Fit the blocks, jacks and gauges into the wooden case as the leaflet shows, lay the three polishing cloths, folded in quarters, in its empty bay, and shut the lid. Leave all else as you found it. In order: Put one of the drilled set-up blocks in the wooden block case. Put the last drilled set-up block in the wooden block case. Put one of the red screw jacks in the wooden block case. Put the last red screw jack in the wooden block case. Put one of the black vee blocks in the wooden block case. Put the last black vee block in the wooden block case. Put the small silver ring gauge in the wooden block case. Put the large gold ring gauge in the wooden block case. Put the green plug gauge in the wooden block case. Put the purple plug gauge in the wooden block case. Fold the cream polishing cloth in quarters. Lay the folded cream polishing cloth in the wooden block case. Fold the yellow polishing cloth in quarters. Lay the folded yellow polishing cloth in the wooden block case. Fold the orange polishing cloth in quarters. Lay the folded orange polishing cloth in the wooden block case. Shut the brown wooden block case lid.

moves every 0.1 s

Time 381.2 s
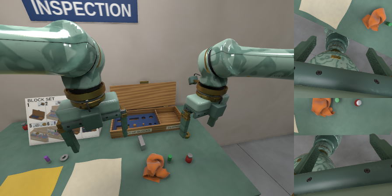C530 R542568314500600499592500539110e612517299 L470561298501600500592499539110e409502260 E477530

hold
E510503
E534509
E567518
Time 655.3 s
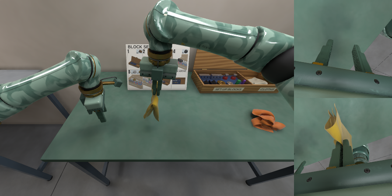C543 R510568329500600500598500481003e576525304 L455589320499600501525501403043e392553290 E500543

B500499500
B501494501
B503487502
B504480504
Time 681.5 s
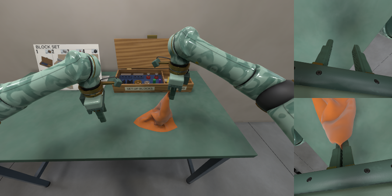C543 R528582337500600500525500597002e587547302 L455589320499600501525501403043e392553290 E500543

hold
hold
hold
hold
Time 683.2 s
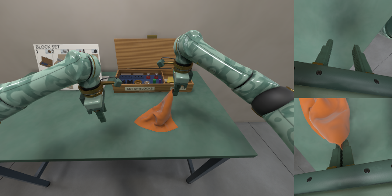C543 R535585348500600503510497599002e587552302 L455589320500600501525501403043e392553290 E500543

R512505520503493500500
R512506520503492500500
R512507519503492500500
R512507518503492499500
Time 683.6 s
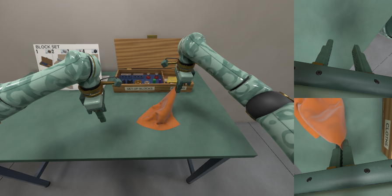C543 R540588355500600506500494600002e585556301 L455589320499600501525501403043e392553290 E500543

R511509516503493499500
R509511513503493499500
R508512511503493499500
R509513511503493499500
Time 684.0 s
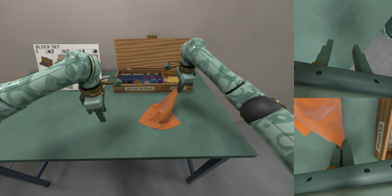C543 R545594362500600510487491599002e583561301 L455589320499600501525501403043e392553290 E500543

R508513511503493499500
R508513512503494499500
R508512512503494499500
R509512511503493499500
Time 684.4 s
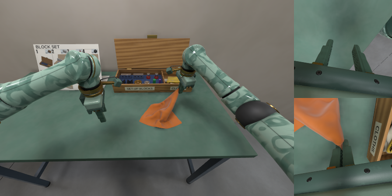C543 R549599367500599513478488597002e582565300 L455589320499600501525501403043e392553290 E500543

R508512511503493499500
R508513511503493499500
R508512511503493499500e495509498
R509512511503494499500e495509498
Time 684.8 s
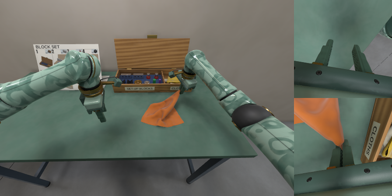C543 R552605372500599516467485593002e580568299 L455589320499600501525501403043e392553290 E500543

R508512509503495499500
R506511507502496500500
R505510505502497500500
R505511505502497499500
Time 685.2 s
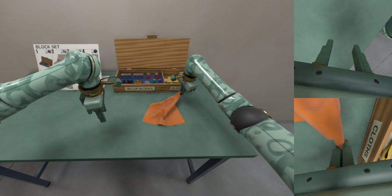C543 R555610375500598519462482591002e579570299 L455589320499600501525501403043e392553290 E500543

R506511505502497499500
R506511506
R506511506501498499500
R505509505502497499500
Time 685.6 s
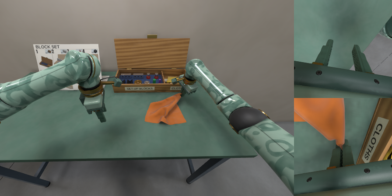C543 R557615378500598520458482589002e579570299 L455589320499600501525501403043e392553290 E500543

R503505503
hold
hold
hold
R500499499500500500513 L505499502500501500500
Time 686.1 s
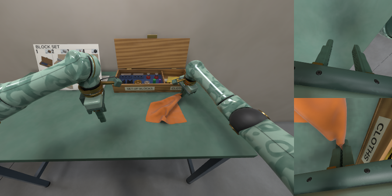C543 R558616379500598521457481588002e579571299 L455589320499600501525501403043e392553290 E500543

R500499499500500500528 L510499504500503500497
L512500505499504500500
R500498499500500500503 L512500505499504499500
R500491499 L515501506500504499500
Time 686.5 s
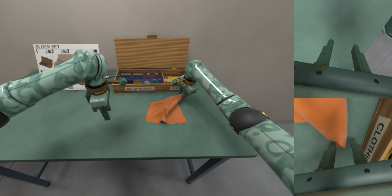C543 R558616378500598521457481588033e579571298 L460589322500600500520500402040e397553293 E500543

R501484498500500500504 L518502507501503500500
R502481498 L519503507500503500500
R503481497500500500503 L519503507500504500500
R502480497 L519504507501504500500
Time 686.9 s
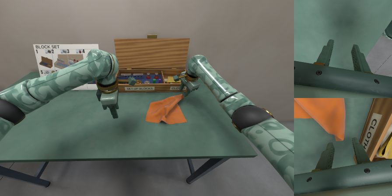C543 R559609378500598522457481588040e581569299 L468590325500600499515499401040e404554297 E500543

R501482495499500500500 L520505507501504500500e520509507
R497491480496505501500 L526509510500505499500
R492501464494510501500 L532514512500506499500
R489505457493512501500 L536517513501507500500
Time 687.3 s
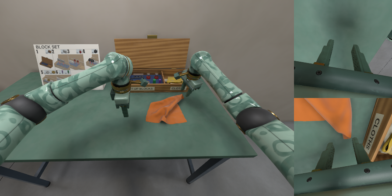C543 R557605370501598517464484592040e585570297 L479595330500600499508499400040e416559301 E500543

R489506455492512501500 L536516513501507500500
R489506455491513502500 L535516513501507500500e540517503
R488507455491513502500 L536517514501507500500e542518500
R488506455491512502500 L537517514501507500500e543515498
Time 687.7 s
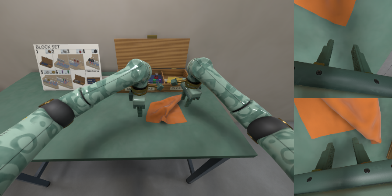C543 R552607351501600507483493598040e593573292 L494602336500600499497499400040e434565303 E500543

R489506457492511501500 L534515513501507499500
R493504472494508501500 L521509507
R497501489
L499500501501500500500
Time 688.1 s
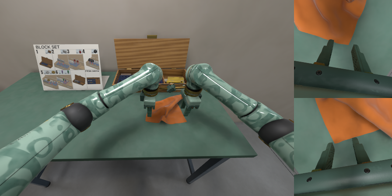C543 R549609339500600500494500600040e597572290 L504606340500600499491499400040e444568302 E500543

hold
hold
hold
hold
R499499500
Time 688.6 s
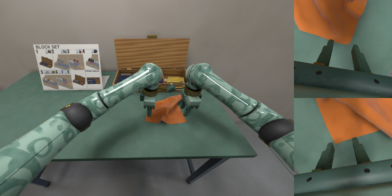C543 R549609339500600500494500600040e598572290 L503606340500600500491500400040e445568302 E500543

R499499500
L500499499
hold
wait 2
R499510498500496500500 L500510500500502500500
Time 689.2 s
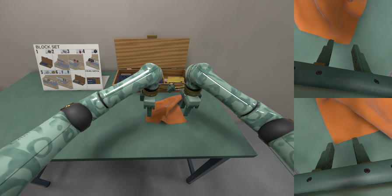C543 R549609339500600500494500600040e597572290 L503606340500600500491500400040e445568302 E500543

R499520497500493500500 L501521501500503500500
R499525497501492499500 L501525501500503500500
R500523497501493499500 L501522501501503500500
R500514497500495500500 L501513500
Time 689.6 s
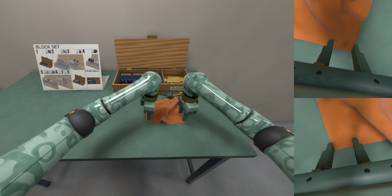C543 R548618338501600500483500599040e596579287 L504616340500600500486500401040e446574299 E500543

hold
L500500499
hold
R500500500 L500500500500501500500
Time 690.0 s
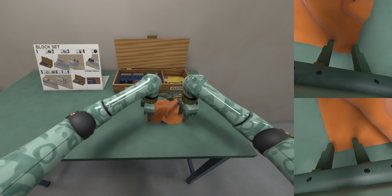C543 R548620338500600500481500598040e596580287 L504617341500600500486500401040e446575299 E500543

R500502500501501500500 L500502500
R500504500 L500504500
R500505500 L500505499
R500505500 L500505499
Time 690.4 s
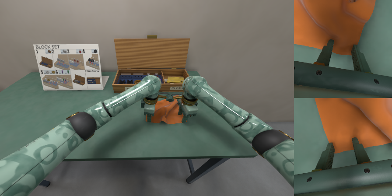C543 R548622338500600500482500598040e595581286 L504619341500600500485500401040e447575298 E500543

hold
L499502500499500500500
hold
hold
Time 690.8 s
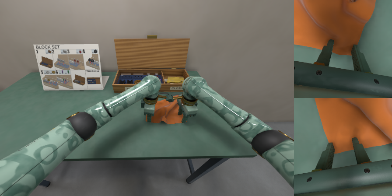C543 R548622338500600500482500598040e595581286 L504619341500600500485500401040e447576299 E500543

R499501500500500500493 L499502500500500500493
hold
hold
hold
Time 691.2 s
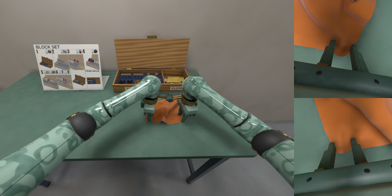C543 R548622339500600500482500598033e595581286 L504619341500600500485500401033e447576299 E500543

R500501500500500500495 L500502499500500500496
hold
hold
R500501499501500500495 L499502500499500500494
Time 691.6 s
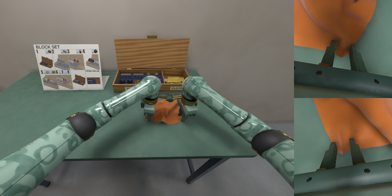C543 R548622339500600500482500598023e595581286 L504619341500600501485501401023e446576298 E500543

Re498505498
hold
hold
hold
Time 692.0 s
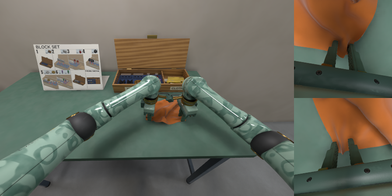C543 R548622338500600501482499598023e595582286 L504619341501600500484500401023e447576299 E500543

R500501500500500500495 L499502500500500500495
hold
hold
hold
R500501500500500500494 L499502499500500500494
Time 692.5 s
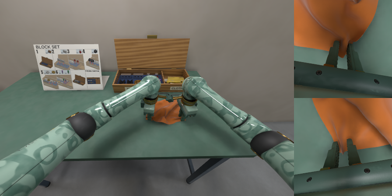C543 R548622338500600501482499598012e594582286 L504619341501600500484500401013e446576298 E500543

hold
hold
L500502500
R500501500500500500495 L500502500499499501495
hold
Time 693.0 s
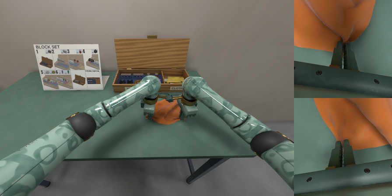C543 R548622338500600501482500598005e595582286 L504619341500600500485500401006e447576299 E500543

R500501500500500500503 L499502500500500500503
hold
R500501500500500500495 L499502500500500500495
hold
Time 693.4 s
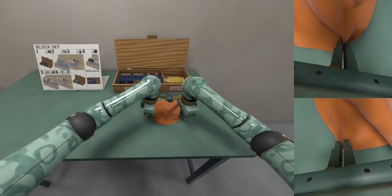C543 R548622338500600500482500598002e594582286 L504619341501600500485500401003e446576299 E500543

hold
hold
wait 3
R501495501500503500500 L497496499500497500500
R502488501500506501500 L495489498500494500500
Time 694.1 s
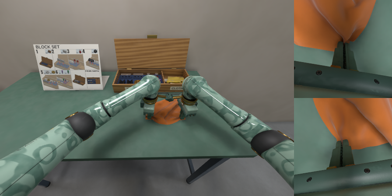C543 R548620338500600501485500599002e595581286 L503618340501600500488500401003e446575298 E500543

R502484501500508501500 L494484498499493500500
R502483501500508500500 L494484498499492501500
R502484501499507500500 L494485498500492501500
R501483501499507500500 L494484498500493500500e494492504
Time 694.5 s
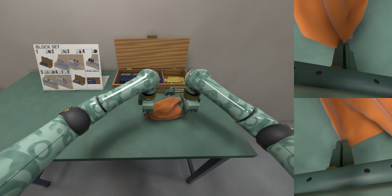C543 R549613339500600500496500600002e597576288 L501611340500600500499500400003e442572300 E500543

R498480500 L493480498e493490504
R495476498 L492476499e492485506
R494474498 L492474499e491482507
R494475498 L491475499e491482506
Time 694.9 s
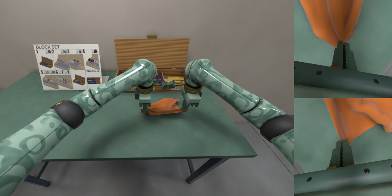C543 R547603339500600500499500600002e598569291 L497601339500600500501500400003e439566303 E500543

R494474498 L491474499e491481506
R494474497 L491474499e490481505
R495475498 L492475498e491480505
R495474498 L491474499e491479504
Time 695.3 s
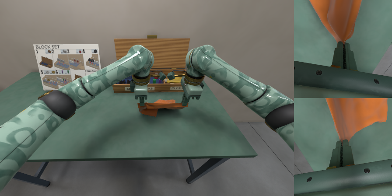C543 R545592338500600500499500600002e598560295 L494590339500600500501500400003e434558305 E500543

R494474498 L491474499
R494475498e500473506 L491475498
R492475496 L489475496500499501500e486471502
R490475493 L487474495
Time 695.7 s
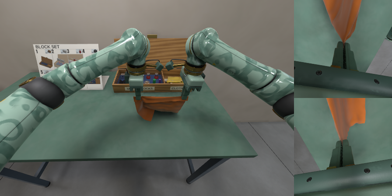C543 R541581337499600500499500600002e597549297 L490579337500600500501500400003e430548306 E500543

R489474491 L486473494
R488475492e496471503 L486475493
R488475493 L486474493e485474496
R489474492 L485474493e485472495
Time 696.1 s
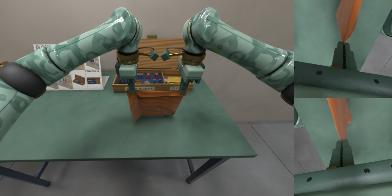C543 R536570334499600500499500600002e595538299 L484568335500600500501500400003e423537305 E500543

R489474492 L486474493e486473494
R489475492 L486475493e487479494
R489475492 L486474493e488477493
R490476493 L487476494e488474491
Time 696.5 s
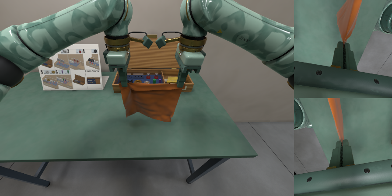C543 R530559331499600500499500600002e592528299 L479557331500600500501500400003e418526302 E500543

R494485495500500499500e495481498 L491484496e492480493
R499495498
hold
hold
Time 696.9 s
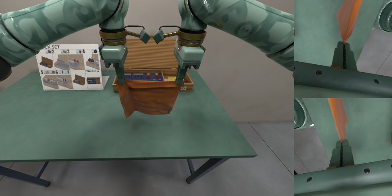C543 R529557330499600500499500600002e590524299 L478555331500600499501499400003e416522301 E500543

R501500500
L498499500
hold
hold
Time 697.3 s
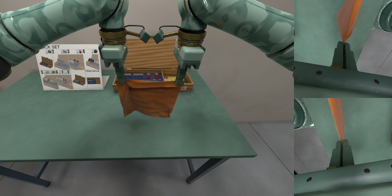C543 R529557330499600500499500600002e590524299 L478555331500600499501499400003e416521301 E500543

hold
hold
hold
hold
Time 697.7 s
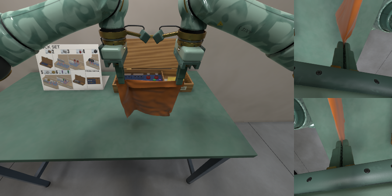C543 R529557330499600500499500600002e590524299 L478555331500600499501499400003e416521301 E500543

hold
hold
hold
hold
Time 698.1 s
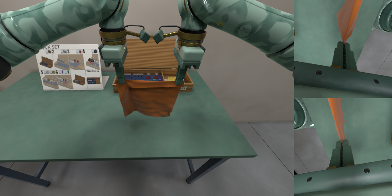C543 R529557330499600500499500600002e590524299 L478555331500600499501499400003e416521301 E500543

hold
hold
hold
hold
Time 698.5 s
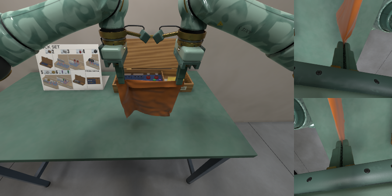C543 R529557330499600500499500600002e590524299 L478555331500600499501499400003e416521301 E500543

hold
hold
hold
hold
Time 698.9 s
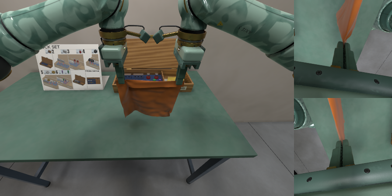C543 R529557330499600500499500600002e590524299 L478555331500600499501499400003e416521301 E500543

hold
R499501512501500499500 L496502512501500500500
R496502525502500499500 L493503525503500500500
R494503531503500500500 L491504530503500500500
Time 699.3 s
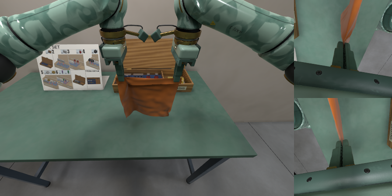C543 R528557337500600501499499600002e587524300 L476555337500600501501501400003e417523302 E500543

R495503531504500500500 L491503530504500501500
R496503529504500499500 L493503529504500501500
R495503529504500499500 L493503529504500501500
R494504530504500500500 L491503530504500501500
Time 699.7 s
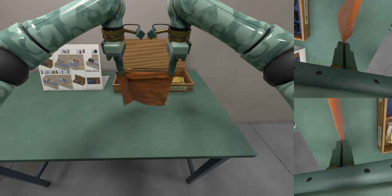C543 R525559350499600505499495600002e579527304 L473556350500600506501506400003e421526303 E500543

R495504530504500500500e478511507 L491504529504500501500
R498505525504500499500e482512505 L495505525504500500500
R501506521505501499500 L497506521504499500500
R501506519505501500500 L498507518505499501500
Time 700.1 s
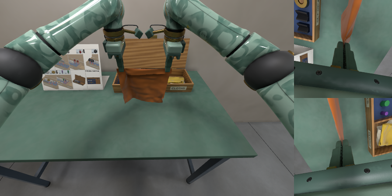C543 R524561360499599511499489599002e572531306 L472558360501599510501510401003e426529305 E500543

R501507518504500500500 L498507518505500501500
R501507518504500499500 L498507518504500501500e511512503
R502507519504500499500 L498507518504500501500
R502507519505500499500 L499508518504500501500
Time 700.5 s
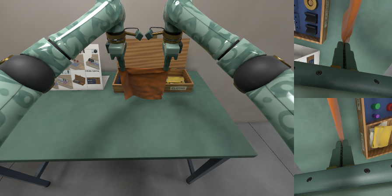C543 R524563368499599515499485599002e567534306 L472561368500599516501516401003e430533306 E500543

R502507517 L499507517504500501500
R501510509503500500500 L499510509503500501500
R501513501 L498514501
R502515497 L498515497501500500500
